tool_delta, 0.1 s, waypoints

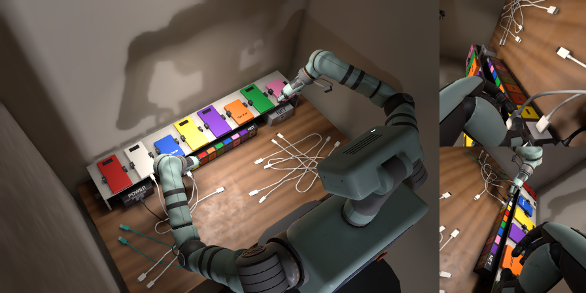R 275 1031 864, -3 100 8, -94 0 -33, 11, tips 14 22 90, 14 56 91, 5 37 63. L -85 1177 658, -17 95 25, -83 0 -56, 3, tips 15 -28 90, 15 -49 91, 5 -38 53. Base. Camera 2074, 2 84 54, 100 -2 0

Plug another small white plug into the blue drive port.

R500499500500500500499t500500500i500500500m500500500 L500500500500500500498t501495498i501505497m500500500 B500500500
